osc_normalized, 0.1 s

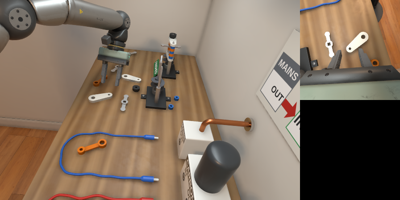R 632 45 61, -44 -24 -87, -48 88 0, 46. Base. Camera 252 -438 493, 62 45 -64, 66 -75 10

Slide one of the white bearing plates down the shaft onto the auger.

[-0.039, -0.008, -0.017, -0.004, 0.011, -0.260, 0.17, 0.000, 0.000, 0.000]
